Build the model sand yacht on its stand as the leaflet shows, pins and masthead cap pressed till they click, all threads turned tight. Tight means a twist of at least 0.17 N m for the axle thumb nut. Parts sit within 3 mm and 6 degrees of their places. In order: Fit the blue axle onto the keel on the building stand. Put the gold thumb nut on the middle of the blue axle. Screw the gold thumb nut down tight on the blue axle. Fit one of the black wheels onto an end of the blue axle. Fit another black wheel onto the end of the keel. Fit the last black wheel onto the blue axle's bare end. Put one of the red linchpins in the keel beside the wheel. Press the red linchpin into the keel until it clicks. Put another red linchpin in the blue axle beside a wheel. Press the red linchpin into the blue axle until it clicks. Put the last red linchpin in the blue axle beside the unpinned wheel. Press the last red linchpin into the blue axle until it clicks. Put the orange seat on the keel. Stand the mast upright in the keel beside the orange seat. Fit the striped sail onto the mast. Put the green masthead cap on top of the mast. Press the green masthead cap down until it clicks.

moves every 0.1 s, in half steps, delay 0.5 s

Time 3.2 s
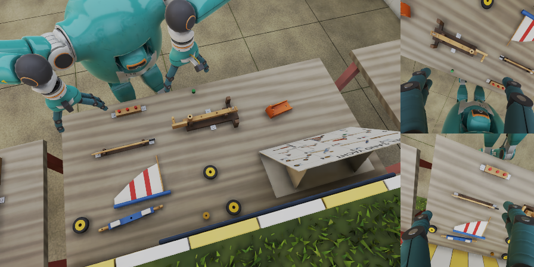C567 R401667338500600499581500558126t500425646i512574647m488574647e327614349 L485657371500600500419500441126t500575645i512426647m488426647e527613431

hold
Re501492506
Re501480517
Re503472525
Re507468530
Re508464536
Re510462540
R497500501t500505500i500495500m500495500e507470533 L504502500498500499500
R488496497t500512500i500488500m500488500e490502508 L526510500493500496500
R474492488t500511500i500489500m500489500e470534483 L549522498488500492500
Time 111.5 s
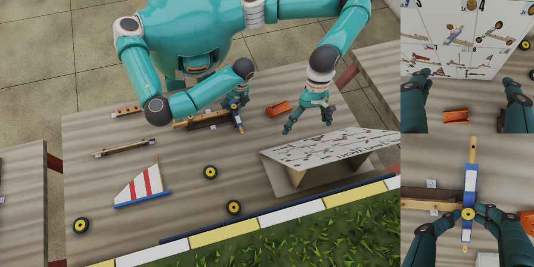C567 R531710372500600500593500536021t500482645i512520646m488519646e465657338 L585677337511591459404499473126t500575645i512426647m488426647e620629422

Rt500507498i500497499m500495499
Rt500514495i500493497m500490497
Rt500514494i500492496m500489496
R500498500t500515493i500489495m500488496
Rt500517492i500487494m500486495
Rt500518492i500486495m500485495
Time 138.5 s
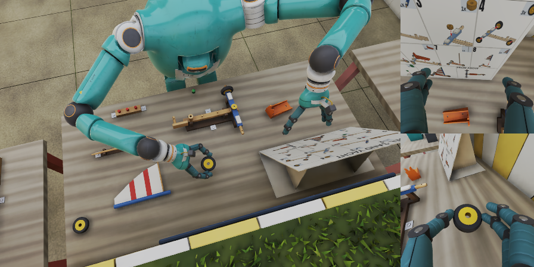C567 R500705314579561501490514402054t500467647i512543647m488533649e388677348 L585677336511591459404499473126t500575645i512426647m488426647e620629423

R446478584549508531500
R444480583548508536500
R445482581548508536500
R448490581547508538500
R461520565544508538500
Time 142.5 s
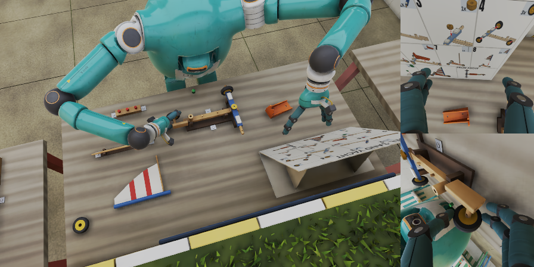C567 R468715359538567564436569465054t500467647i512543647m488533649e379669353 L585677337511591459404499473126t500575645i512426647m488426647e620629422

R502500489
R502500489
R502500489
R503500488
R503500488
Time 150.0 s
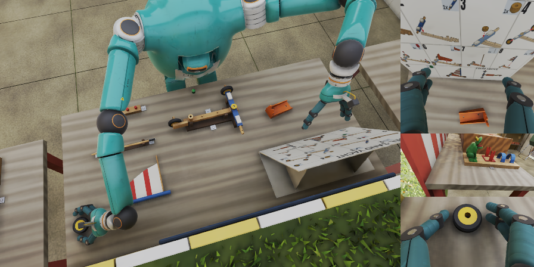C567 R387724259415553493482485597068t500457646i512542647m488542647e427666332 L602677341511591459404499473126t500575645i512426647m488426647e623631434

Rt500520500m500486500
Rm500488500
Rm500486499
Rm500483498
hold
R500500500
hold
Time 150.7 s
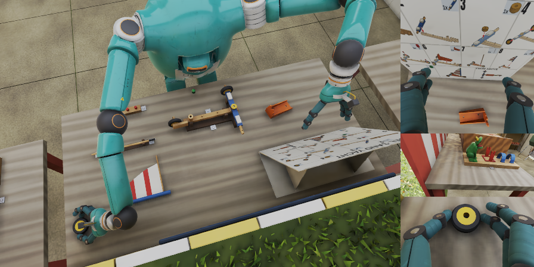C567 R387724259415553493482484597054t500467647i512542647m488533648e427666332 L602677341511591459404499473126t500575645i512426647m488426647e623631434

hold
R500488500
R500474500
R500458500
R499448502
R500444500501500498500
R498450499
R500470500
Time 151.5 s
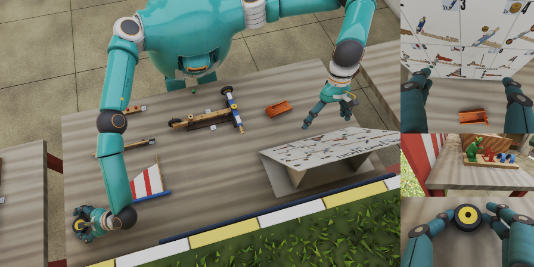C567 R387722259415553493482484597053t500468647i512542647m488533649e425664332 L602677341511591459404499473126t500575645i512426647m488426647e623631434

hold
hold
hold
B497502500
B488507500
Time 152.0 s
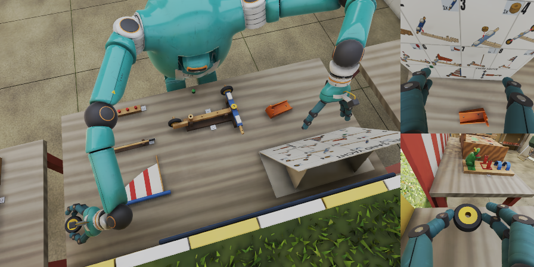C567 R387709259416553493482484597053t500467647i512542647m488533649e422654332 L602677341511591459404499473126t500575645i512426647m488426647e623631434

B476514500
B465522500
B455528499
B450530499
B448531499
B450530500
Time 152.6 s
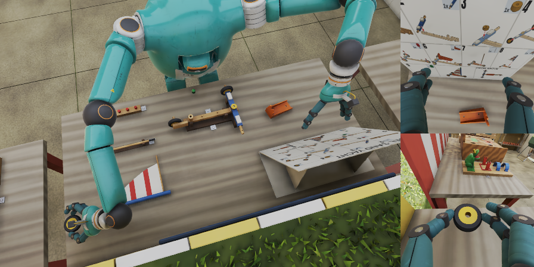C567 R388710262416553494482484597053t500467647i512542647m488533649e423654338 L603677344511591460404500473126t500575645i512426647m488426647e624631439

R498500499 B456527500
B464522500
B475516500
B487508500
hold
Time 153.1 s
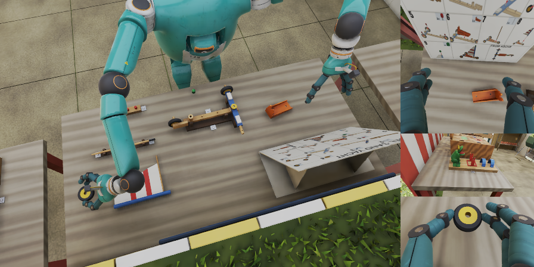C567 R396709291416553493482484597053t500467647i512542647m488533649e431654367 L611677373511591459404499473126t500575645i512426647m488426647e632631469

hold
hold
hold
hold
hold
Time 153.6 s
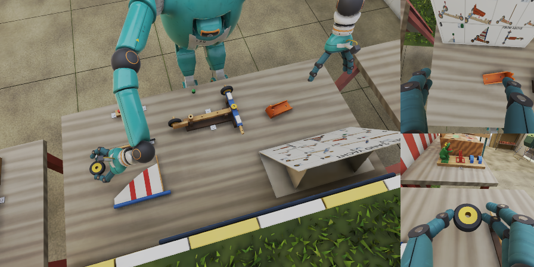C567 R401708308416553493482484597053t500467647i512542647m488533649e435654381 L616677390510591459404499473126t500575645i512426647m488426647e636631482

hold
R514478504491502496500
R533452512482504491500
R556440517474506488500
R574450522469508485500
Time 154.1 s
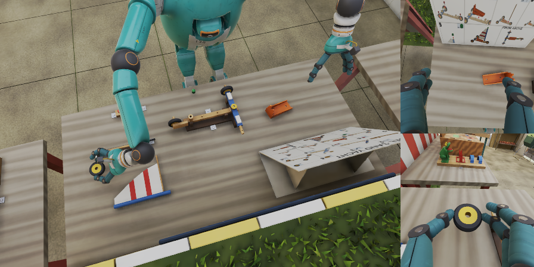C567 R400708307416553493482484597053t500467647i512542647m488533649e435654380 L615677389511591459404499473126t500575645i512426647m488426647e636631482

R592466524469508482500
R601482527469510482500
R608492529469510482500
R608494529470510481500
R608496529470510481500
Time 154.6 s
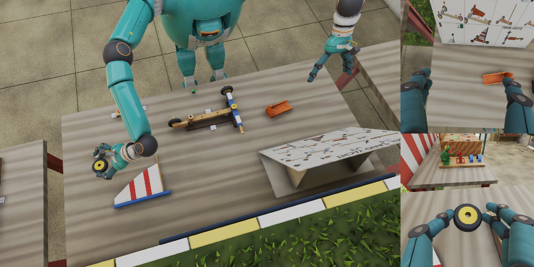C567 R409699310419557487485500599053t500467647i512542647m488533649e430641383 L615677389511591459404499473126t500575645i512426647m488426647e636631482

R605496529471510479500
R606494528474512478500e536486499
R608494529475512477500e544486498
R606494528475512477500
R608496529473512475500
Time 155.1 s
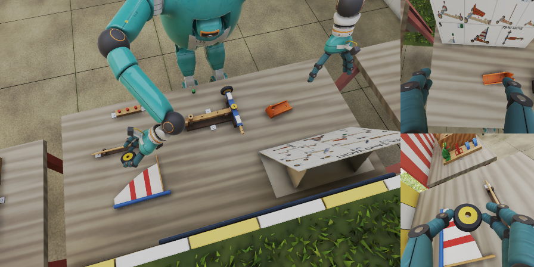C567 R438695316428565475496531595053t500467647i512542647m488533649e433635384 L615677389511591459404499473126t500575645i512426647m488426647e636631482

R608496529473512475500
R608494529473512475500
R606494528475512477500
R606494528476512475500
R606494528477512473500
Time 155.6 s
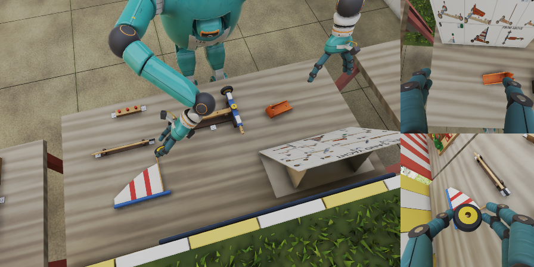C567 R467694323439571465514554583053t500467647i512542647m488533649e444633383 L615677389511591459404499473126t500575645i512426647m488426647e636631482

R606494528478512471500
R608496529479512470500e563502512
R606496528481514471500e569504518
R606500528481514471500e568508520
R602510526479512470500
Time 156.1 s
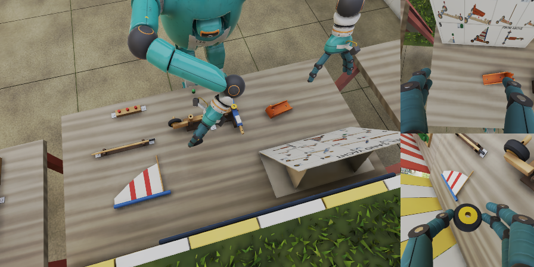C567 R497693331451573453536566566053t500467647i512542647m488533649e459634383 L615677389511591459404499473126t500575645i512426647m488426647e636631482

R586534522482510469500
R565556518485510471500
R538558510490508482500
R520548506495504490500
R508528503
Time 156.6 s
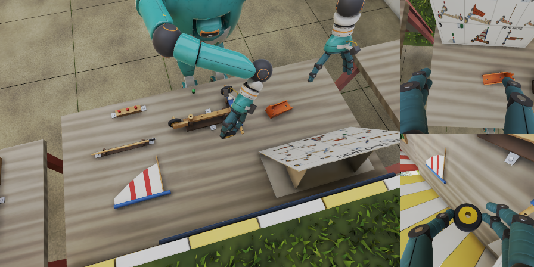C567 R526692338464575444561564547053t500467647i512542647m488533649e477636388 L615677389511591459404499473126t500575645i512426647m488426647e636630482

hold
R500500500
hold
hold
hold
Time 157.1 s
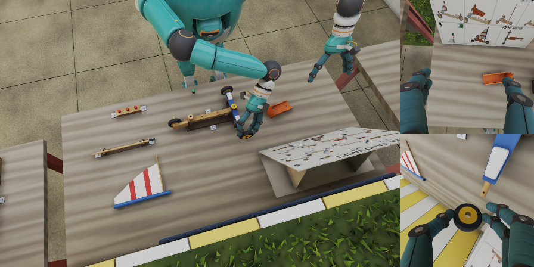C567 R539705341473574439575556535053t500467647i512542647m488533649e483644389 L615677389511591459404499473126t500575645i512426647m488426647e636630482

R498498499
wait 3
R500518507498498499500
R497536515497496498500
R496544514496496500500
R497536508
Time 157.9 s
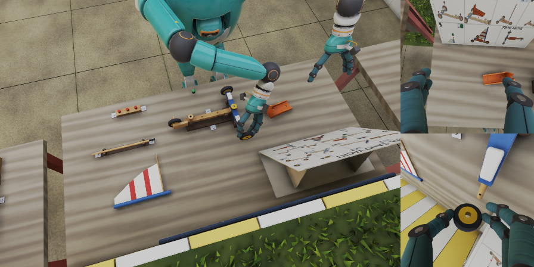C567 R539705341473574439575556536053t500467647i512542647m488533649e483644389 L615677389511591459404499473126t500575645i512426647m488426647e636630482

R501522506
hold
hold
hold
R499500502
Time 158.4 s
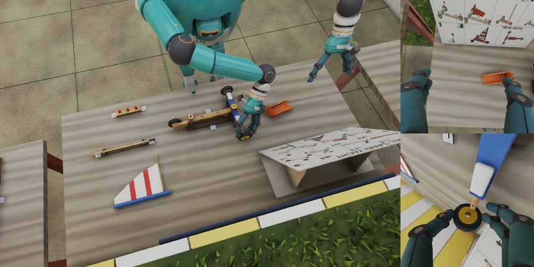C567 R538713343475573436574557536053t500467647i512542647m488533649e482648388 L615677389511591459404499473126t500575645i512426647m488426647e636630482

R497502505
R496502509
R498500511
R498500511
R498500511
R498500511
R496498509
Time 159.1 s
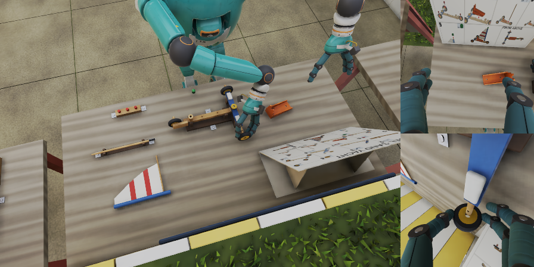C567 R538714344475573436574557536053t500467647i512542647m488533649e482648388 L615677389511591459404499473126t500575645i512426647m488426647e636630482

R495500511
R497500512
R498500511
R496498509
R496500509
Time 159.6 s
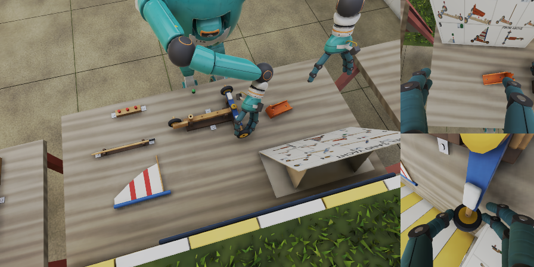C567 R537714347475573436574557536053t500468647i512542647m488533649e481648388 L615677389511591459404499473126t500575645i512426647m488426647e636630482

R496500509
R498500511502500501500
R498498511
R498498511
R496500509
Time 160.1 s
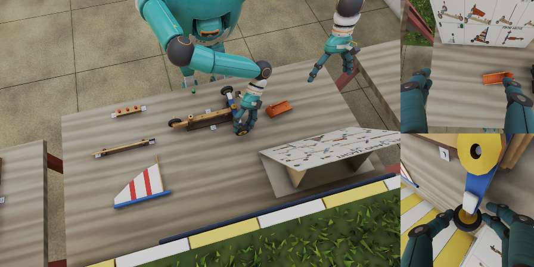C567 R537714350475573436574557536053t500468647i512542647m488533649e480647387 L615677389511591459404499473126t500575645i512426647m488426647e636630482

R496500509
R496500509
R498500506
hold
R500500504
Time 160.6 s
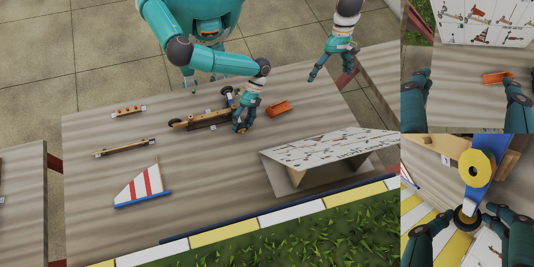C567 R536714353475573437574557536053t500468647i512542647m488533649e480647387 L615677389511591459404499473126t500575645i512426647m488426647e636630482

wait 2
Rt500505499m500492499
Rt500501500m500499500
Rt500498500i500502500m500501500
Rt500497500i500503500m500502500
Rt500496500i500505500m500503500
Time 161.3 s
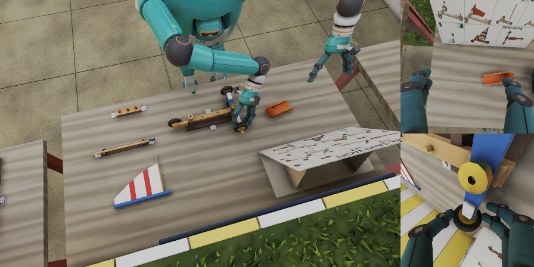C567 R535714354475573436574557536053t500467647i512542647m488533649e480647387 L615677389511591459404499473126t500575645i512426647m488426647e636630482

Rt500490499i500508500m500510498
Rt500489499i500509500m500511498
Ri500505500m500507498
Rt500497499i500500499m500502499
Ri500496500m500499499
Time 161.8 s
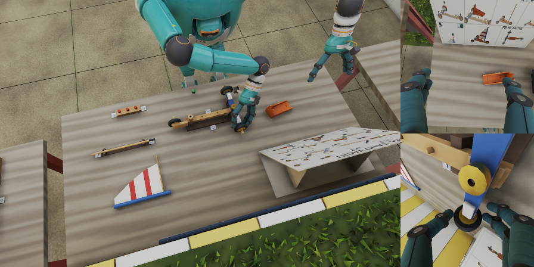C567 R535714354475573437574557536059t500464647i512545647m488537649e480647387 L615677389511591459404499473126t500575645i512426647m488426647e636630482

Ri500494500
Ri500494500
hold
hold
hold
hold
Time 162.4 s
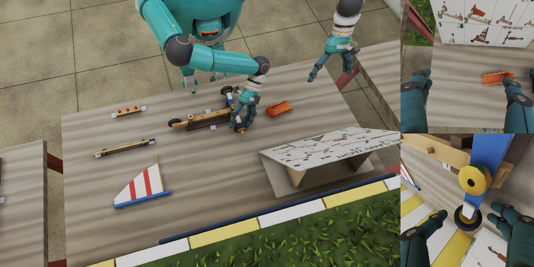C567 R535714354475573437574557536075t500455646i512550646m488545647e480647387 L615677389511591459404499473126t500575645i512426647m488426647e636630482

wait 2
R502494501
R508486503
R514472504
R520458506e512472510
R518448505
R514442504
R509452501
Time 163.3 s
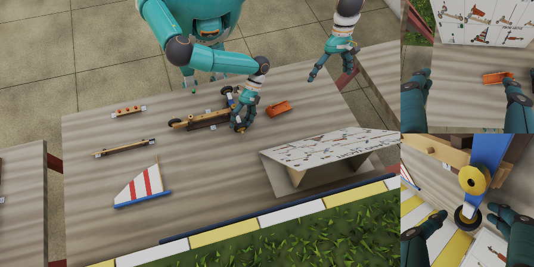C567 R536713354475573437574557536073t500455646i512545646m488544647e480646387 L615677389511591459404499473126t500575645i512426647m488426647e636630482

R503476499
hold
R500500500
hold
R486494503503498499500t500506500i500491500m500492500
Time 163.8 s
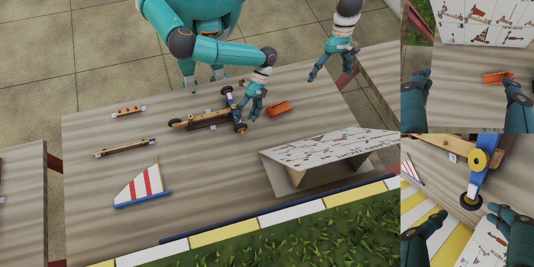C567 R540700356475573437574556536073t500455646i512545646m488544647e482639390 L615677389511591459404499473126t500575645i512426647m488426647e636631482

R462484507507494500500t500510500i500488500m500488500
R439474510512490503500t500511500i500488500m500488500
R419468515518488505500t500512500i500488500m500488500
R406468516523486505500t500512500i500488500m500488500
R398472518523484505500t500513500i500488500m500488500
R395484518523484505500t500505499i500497500m500497500e380478494
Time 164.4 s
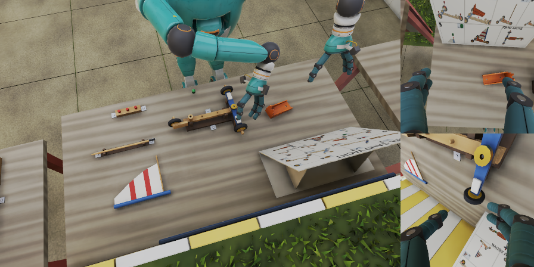C567 R538698356476574437574556538066t500458646i512540646m488541647e478637388 L616677389511591459404499473126t500575645i512426647m488426647e636631482

R394496520523482505500t500513496i500491498m500490498e380488501
R392502521524482504500t500503499i500499499m500498499e376492511
R393506519522484502500t500510497i500493498m500492498
R393506519522484502500t500498502i500500501m500500501
R393508519522482502500t500503500i500497500m500497500
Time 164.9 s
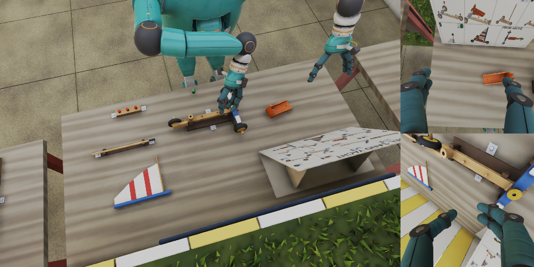C567 R515690361481583448566550557029t500476646i512523647m488523647e450629384 L615677389510591459404499473126t500575645i512426647m488426647e636631482

R394508520521480501500t500495502i500502501m500502501
R394508520522480500500i500501501
R395508518522482500500
R394508517520482499500
R394512517520480499500
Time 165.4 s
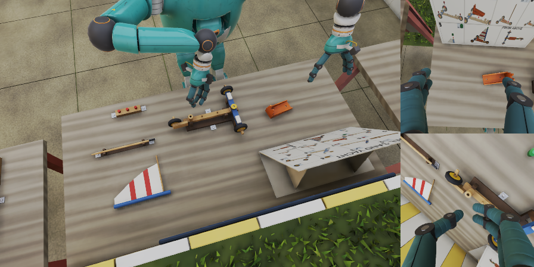C567 R486691366487592464553538576017t500483644i512518646m488517646e416630390 L615677389510591459404499473126t500575645i512426647m488426647e636631482

R398520518520480499500
R401532517521480497500
R404542516519480496500
R409548515518480495500
R420552513515482495500
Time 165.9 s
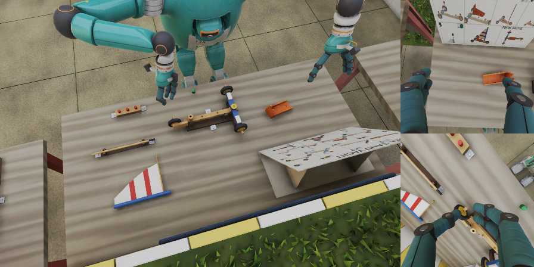C567 R457694372493598479538522590022t500480645i512519647m488518646e388633410 L615677389510591459404499473126t500575645i512426647m488426647e636631482

R444550509511486498500
R471550505
R492538502
R500518500500500500500
R500504500
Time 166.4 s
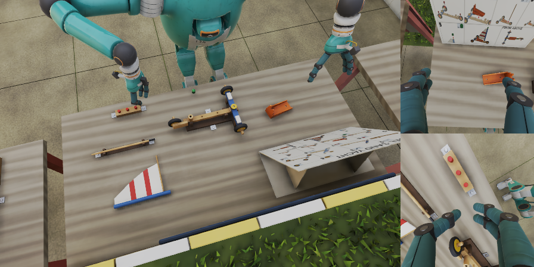C567 R431704377499600496522504598022t500480645i512519647m488518646e376634429 L615677389511591459404499473126t500575645i512426647m488426647e636631482

hold
hold
R494506498
R488512500
R487516499
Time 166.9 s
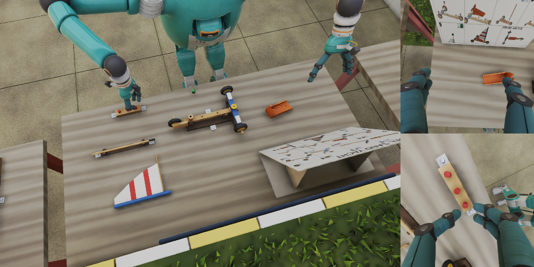C567 R425713378500600500517500599022t500480645i512519647m488518646e375635430 L615677389511591459404499473126t500575645i512426647m488426647e636631482

R487518499
R491520499
R498520499
hold
R500504500
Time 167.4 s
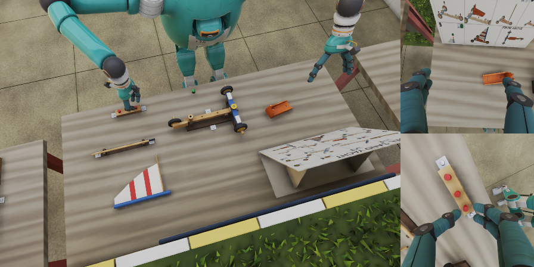C567 R423715378500600500517500599022t500480645i512519647m488518646e375635430 L615677389511591459404499473126t500575645i512426647m488426647e636631482

hold
hold
Rt500507501m500495501
hold
Rt500508500m500495501
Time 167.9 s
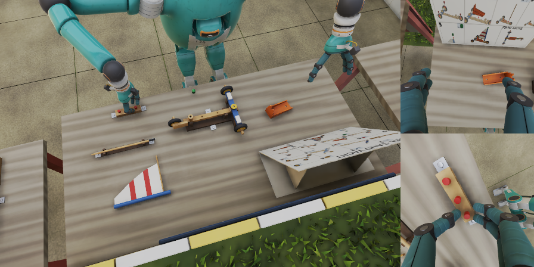C567 R422719378500600500517500599022t500480645i512519647m488518646e375636430 L615677389511591459404499473126t500575645i512426647m488426647e636631482

Rm500494499
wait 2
Rt500502499m500495499
Rt500503499m500493499
Rt500504498m500492498
Rt500505498m500492497
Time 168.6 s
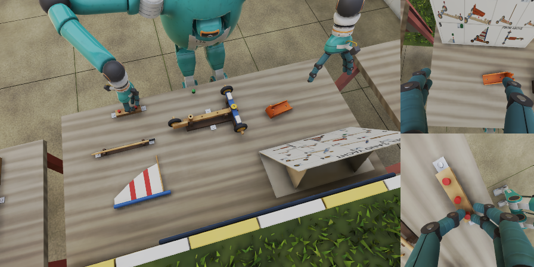C567 R422719378500600500517500599010t500488646i512519647m488512647e375636430 L615677389511591459404499473126t500575645i512426647m488426647e636631482

hold
Rt500506498m500494497
R500498500
R500486500
R503472499
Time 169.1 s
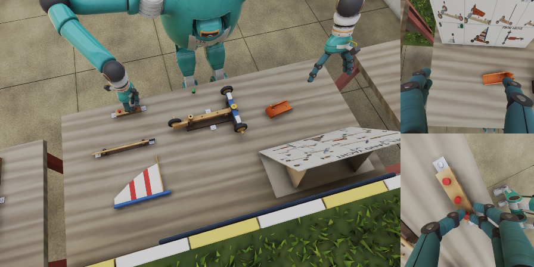C567 R422719378500600500517500599009t500489646i512519647m488510647e375636430 L615677389511591459404499473126t500575645i512426647m488426647e636631482

R512464496
R524466492
R534476488
R535486487
R523494491
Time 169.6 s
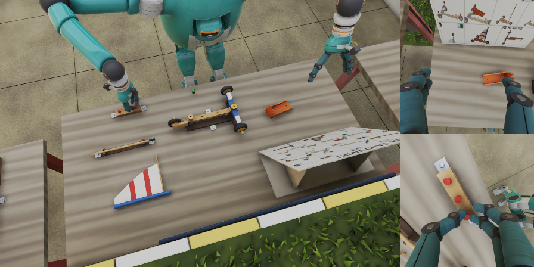C567 R423716378500600500517500599008t500490645i512519647m488511647e375635431 L615677389511591459404499473126t500575645i512426647m488426647e636631482

hold
hold
hold
R506488499500502500500 L474506495502480516500t500495500i500505500m500505500
R515476495500506500500 L447512490504458531500
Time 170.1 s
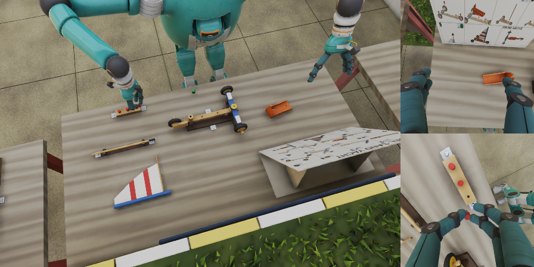C567 R430711375500600500517500599008t500490645i512519647m488511647e377636425 L615677389511591459404499473126t500575645i512426647m488426647e636631482

R534474488500518500500 L424516485503442543500t500495500i500505500m500505500
R555476481501530498500 L411520483505430551500t500496500i500504500m500504500
R573476476502540497500 L402522482510422554500t500496500i500504500m500504500
R586472470502546497500 L398522482514418556500i500504500m500504500e483496446
R592472469503550495500 L396522481518416557500t500497500i500504500m500504500e479496444
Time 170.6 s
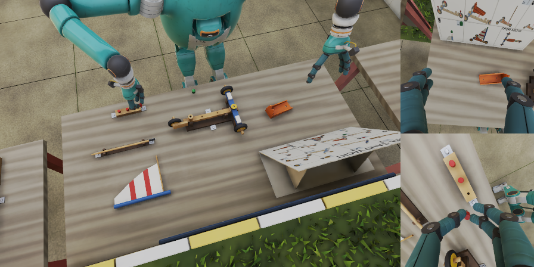C567 R431708375500600500519500598008t500490645i512519647m488511647e377635425 L610678388506592462409489459124t500571646i512430647m488430647e636630478

R594472468502552494500 L396522481524416556500i500504500m500504500e479500444
R587476473502548497500 L398522482527416553500t500497500i500504500m500504500e476504442
R576486475502540497500 L398524482531416551500t500497500i500504500m500504500e475508443
R546512484499526497500 L398524482536418547500t500497500i500504500m500504500e471510441
R519532493499512497500 L396522481541420548500t500497500i500504500m500504500e467508441
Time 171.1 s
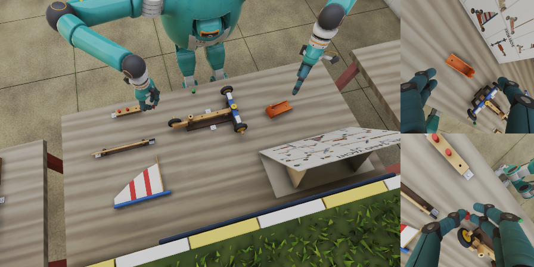C567 R451701368504600501553497584008t500490645i512519647m488511647e388637409 L583684383485594469471466411112t500565646i512437647m488437647e632630465

R503526499 L396522481545420545500t500497500i500504500m500504500
R500512500500500500500 L398524482548422543500t500497500i500504500m500504500
R500500500 L405522484548430540500t500497500i500504500m500504500
L417524485544438535500t500497500i500504500m500504500
L445532489529460521500t500496500i500504500m500504500
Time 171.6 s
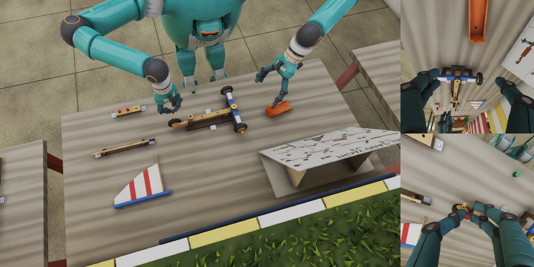C567 R467701363507600500576495564008t500490645i512519647m488511647e398638398 L555690379463590478552501415101t500561646i512443647m488443647e624632449

L473538497514480511500t500496500i500504500m500504500
L493526500t500496500i500504500m500504500
Lt500496500i500505500m500505500
Lt500496500i500505500m500505500
Lt500496500i500505500m500505500
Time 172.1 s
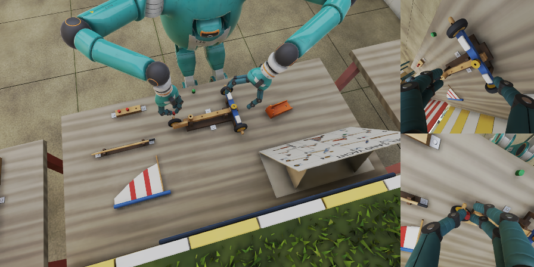C567 R467702363507600500576495564008t500490645i512519647m488511647e398639398 L531696375446583486581548466090t500556646i512448647m488448647e615636435

Lt500497500i500505500m500505500
Lt500497500i500505500m500505500
Lt500496500i500505500m500505500
Lt500496500i500505500m500505500
Lt500496500i500505500m500505500
